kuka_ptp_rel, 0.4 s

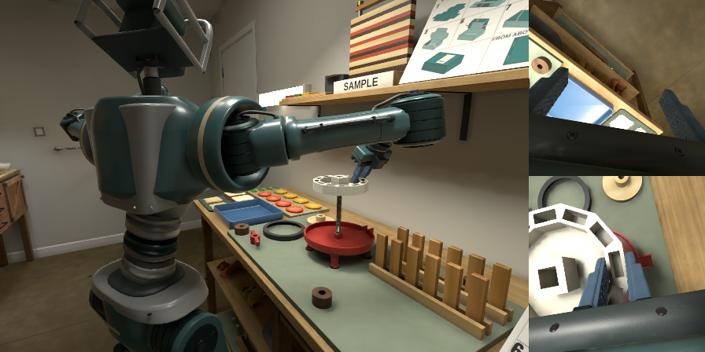R joints 106 62 -107 86 -62 63 -42, 547 -302 265, 27 45 -85, 86 -51 0, 21. L joints 147 84 -118 124 -68 110 -137, 302 359 353, 0 0 -100, 0 100 0, 110. Torso joints 489. Base. Camera -351 -561 461, 80 56 -20, 57 -82 -2

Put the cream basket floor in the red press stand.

R: PTP_REL {A1 -7.38, A2 -0.40, A3 -1.46, A4 -0.54, A5 -0.37, A6 -7.61, A7 -3.60}
R: GRIP(0.0)
